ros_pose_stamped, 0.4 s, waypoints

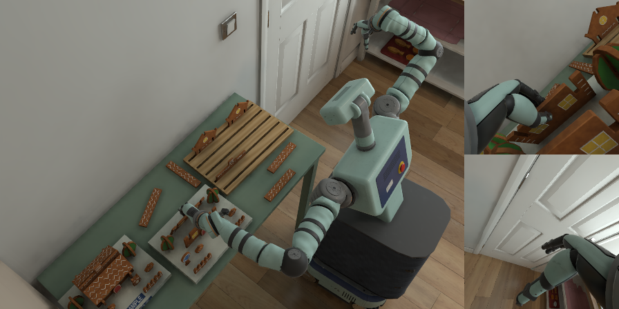R 378 -410 295, 0 0 -100, 87 -50 0, 81, tips 13 -10 103, 18 89 104, 3 90 105. L 547 533 86, 34 -3 -94, -94 3 -34, 4, tips 12 -31 104, 18 -47 105, 3 -48 105. Base. Camera -87 1036 1647, 35 -43 -83, -81 -58 -4
right_pose: {position: {x: 0.3782, y: -0.4101, z: 0.2952}, orientation: {x: -0.866, y: -0.500, z: -0.001, w: 0.000}}
right_gripper: {position: 0.0806}
right_thumb: {thumb_x: 0.0126, thumb_y: -0.0103, thumb_z: 0.1033}
right_index: {index_x: 0.0178, index_y: 0.0890, index_z: 0.1043}
right_middle: {middle_x: 0.0034, middle_y: 0.0895, middle_z: 0.1053}
left_pose: {position: {x: 0.5466, y: 0.5331, z: 0.0863}, orientation: {x: -0.682, y: 0.710, z: -0.131, w: 0.113}}
left_gripper: {position: 0.0037}
left_thumb: {thumb_x: 0.0125, thumb_y: -0.0307, thumb_z: 0.1044}
left_index: {index_x: 0.0183, index_y: -0.0465, index_z: 0.1055}
left_middle: {middle_x: 0.0033, middle_y: -0.0475, middle_z: 0.1053}
base: {forward: 0.0000, left: 0.0000, turn_left: 0.000}

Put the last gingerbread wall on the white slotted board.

right_pose: {position: {x: 0.3788, y: -0.4104, z: 0.2948}, orientation: {x: -0.866, y: -0.500, z: -0.001, w: 0.000}}
left_pose: {position: {x: 0.5577, y: 0.5318, z: 0.0839}, orientation: {x: -0.689, y: 0.718, z: -0.073, w: 0.066}}
left_gripper: {position: 0.0000}
left_thumb: {thumb_x: 0.0136, thumb_y: -0.0406, thumb_z: 0.1012}
left_index: {index_x: 0.0175, index_y: -0.0396, index_z: 0.1029}
left_middle: {middle_x: 0.0034, middle_y: -0.0432, middle_z: 0.1030}
base: {forward: 0.0002, left: -0.0001, turn_left: 0.000}
